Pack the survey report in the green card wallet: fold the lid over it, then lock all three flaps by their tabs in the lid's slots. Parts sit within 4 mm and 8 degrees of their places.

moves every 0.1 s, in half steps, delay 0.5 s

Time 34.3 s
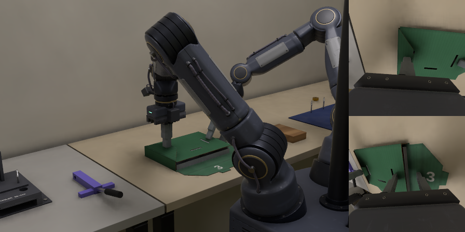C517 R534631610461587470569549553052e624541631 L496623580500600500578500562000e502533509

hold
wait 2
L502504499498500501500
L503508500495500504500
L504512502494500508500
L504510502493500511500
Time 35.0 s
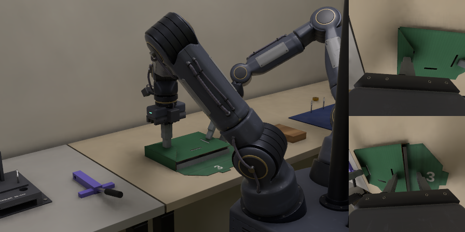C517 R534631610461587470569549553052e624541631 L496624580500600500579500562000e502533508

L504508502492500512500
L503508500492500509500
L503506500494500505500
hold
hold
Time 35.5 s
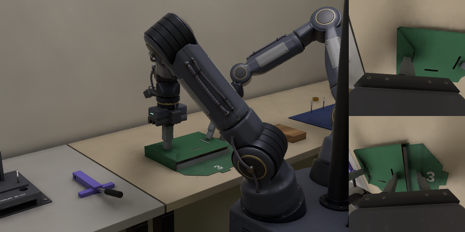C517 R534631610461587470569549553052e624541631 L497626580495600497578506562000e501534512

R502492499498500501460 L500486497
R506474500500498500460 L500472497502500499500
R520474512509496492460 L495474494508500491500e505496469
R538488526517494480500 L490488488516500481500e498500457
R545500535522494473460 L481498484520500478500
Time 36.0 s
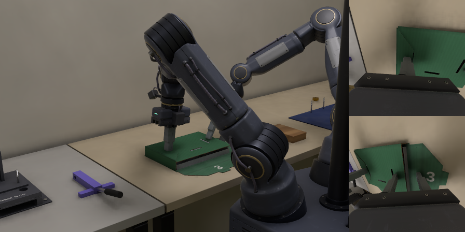C517 R534631610461587470569549553052e624541631 L497627581490599492578512562000e501534515

R548502538524494472470 L483498486520500478500
R550500537525494474500 L484498487517500477500
R550500537525494474500e493490485 L484500487517500477500
R548500538524494472500 L487510490516502481500
R547504536524494472500 L492520491510500487500
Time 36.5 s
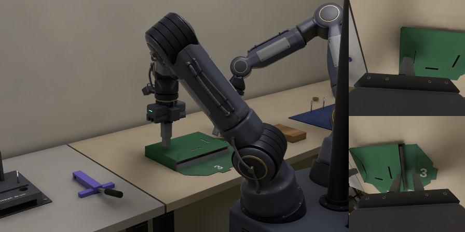C517 R540628614473594477572535560016e625536626 L494623579502600502578498562000e502533506

R539518530520496478500 L496522495505500493500
R528534521515496484500 L500520497
R515536508508498491500 L503518500
R502528499 L503516500500500500500
R494516492 L503514497
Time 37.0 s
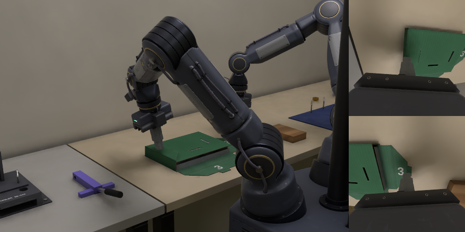C517 R552628624498600497573504568000e623533621 L491625576519597515576475560000e500535499

R488506489 L503514497
R489500491
hold
hold
R497498497512498511500
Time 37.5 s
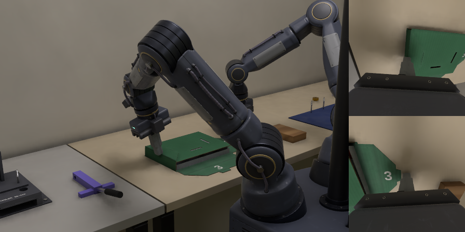C517 R556635626506600504572493569000e618535622 L490627576520597516576474560000e499536499

R499496498524498522500
R499494498528498526500
R497494497526502525500
R499494496517516520500
R499494496503526513500
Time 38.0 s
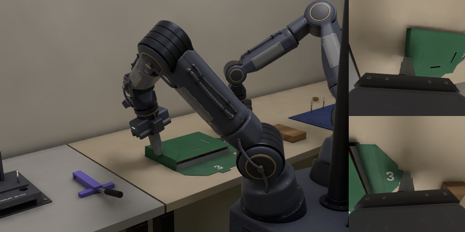C517 R555635626504600508572492569000e618534621 L490627576521597516576474560000e499537499

R497490497498522510500
R497484497498512510500
R495480497495504512500
R493478495492500512500
R492480494
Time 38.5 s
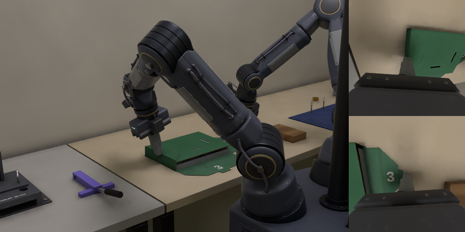C517 R555634626489596526579493560000e621528613 L490627576521596516576474560000e499537499

R491486492
R489490491
R489494491497500500500
R492506494488500492500
R493516495479496484500
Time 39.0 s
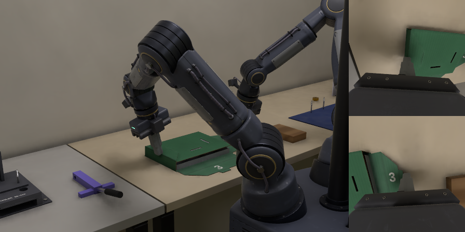C517 R554630625483596523583501556000e626527612 L490627576520597516576474560000e499537499

R495522497473494478500
R496524495475492480500
R497520497480492486500e476532539
R500514497488494492500
R502510499
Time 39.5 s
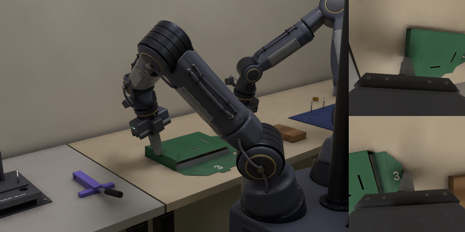C517 R552631623488598515582501557000e623529615 L490627576521596516576474560000e499537499

R503504500
R505494503
R511486507502498499500
R513490510502494499500
R513502510500490500500
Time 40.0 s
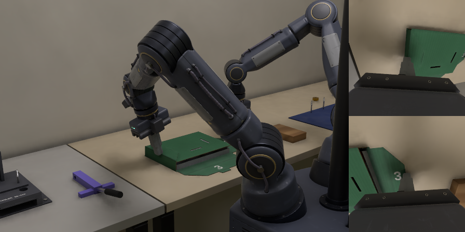C517 R551635623500600499579501562000e617535623 L490627576521596516576474560000e499536499

R510510505500486500500
R503512500500486500500
R495506494
R489502491
hold
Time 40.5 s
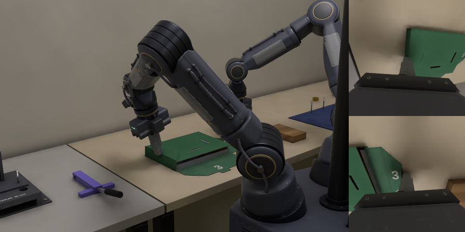C517 R553634624500600500576500565000e620534623 L490627576521596516576474560000e499537499

hold
hold
R499498498511500509500
R499496498521500519500
R499494498527498522500
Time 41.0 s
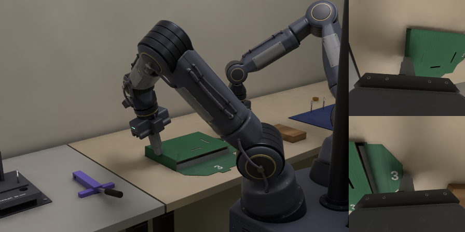C517 R552635624501600500572500569000e618535623 L490627576521596516576474560000e499536499

R499494498527500522500
R499494496527502522500
R499494496522508523500
R499496496510518518500
R499494496498526513500
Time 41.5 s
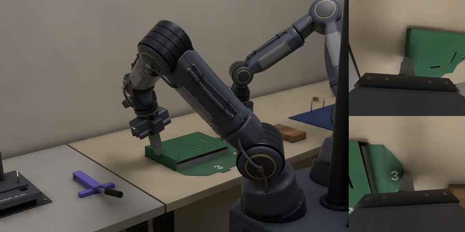C517 R552635624491599512572498569000e621531619 L490627576521596516576474560000e499537499

R497488497488520495500
R495478497483510480500
R491470492483504470500
R487466488487502466500
R480466483492500462500
